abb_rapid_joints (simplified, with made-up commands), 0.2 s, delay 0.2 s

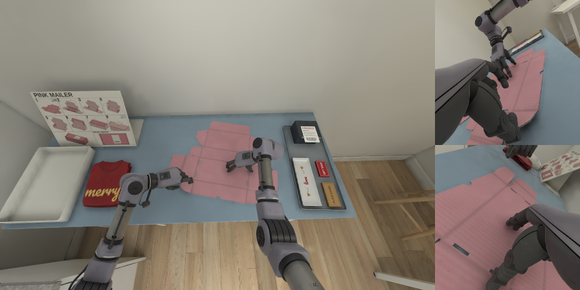R joints 33 -11 60 29 -93 -85, 543 -64 16, -3 2 -100, -6 100 2, 96, tips 15 -13 122, 26 105 124, 5 107 125, -11 40 66, -27 38 60. L joints -7 20 114 70 -71 -54, 418 185 68, 14 -36 -92, -44 81 -38, 30, tips 16 -15 109, 24 -77 110, 5 -43 74, -11 -40 66, -27 -37 60. Torso joints 578. Base. Camera 228 9 795, 49 7 -87, 14 -99 0
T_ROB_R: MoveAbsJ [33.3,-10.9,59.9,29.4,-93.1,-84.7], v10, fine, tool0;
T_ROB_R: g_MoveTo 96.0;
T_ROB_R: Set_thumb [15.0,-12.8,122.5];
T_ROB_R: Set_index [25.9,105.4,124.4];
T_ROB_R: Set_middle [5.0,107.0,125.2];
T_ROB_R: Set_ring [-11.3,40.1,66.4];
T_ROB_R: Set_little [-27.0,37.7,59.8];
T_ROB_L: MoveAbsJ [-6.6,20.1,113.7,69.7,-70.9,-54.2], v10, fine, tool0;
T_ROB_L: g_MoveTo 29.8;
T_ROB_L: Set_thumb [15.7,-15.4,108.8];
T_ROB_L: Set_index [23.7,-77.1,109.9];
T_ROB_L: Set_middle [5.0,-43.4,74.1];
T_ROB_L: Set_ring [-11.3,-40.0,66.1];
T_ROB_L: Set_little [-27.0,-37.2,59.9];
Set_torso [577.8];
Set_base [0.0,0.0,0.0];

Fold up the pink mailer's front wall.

T_ROB_R: MoveAbsJ [32.9,-12.2,57.6,24.5,-92.7,-84.7], v100, fine, tool0;
T_ROB_R: g_MoveTo 89.0;
T_ROB_R: Set_thumb [14.9,-12.7,122.5];
T_ROB_R: Set_middle [5.0,96.0,128.2];
T_ROB_R: Set_ring [-11.2,40.1,66.3];
T_ROB_R: Set_little [-26.7,37.7,59.8];
T_ROB_L: MoveAbsJ [-10.7,19.7,115.5,65.5,-65.7,-44.5], v100, fine, tool0;
T_ROB_L: g_MoveTo 30.1;
T_ROB_L: Set_thumb [15.6,-15.2,108.8];
T_ROB_L: Set_index [24.3,-77.2,109.9];
T_ROB_L: Set_middle [5.0,-43.7,74.0];
T_ROB_L: Set_ring [-11.3,-40.0,66.5];
T_ROB_L: Set_little [-27.0,-37.2,60.0];
Set_torso [576.7];
